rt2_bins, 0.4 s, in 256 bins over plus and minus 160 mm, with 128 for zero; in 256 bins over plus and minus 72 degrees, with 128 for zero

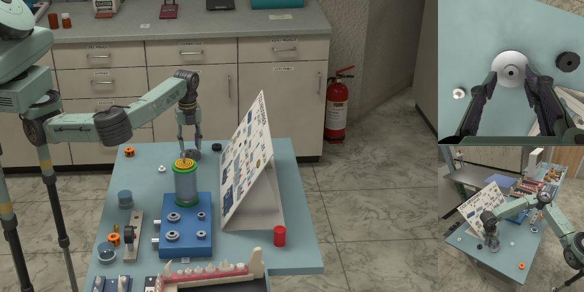R 662 203 56, 0 -1 -100, 86 50 -1, 46. Base. Camera 1231 -1505 1090, -23 83 -50, 97 24 -3

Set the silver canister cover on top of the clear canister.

0 127 129 114 128 128 128 158 128 128 128
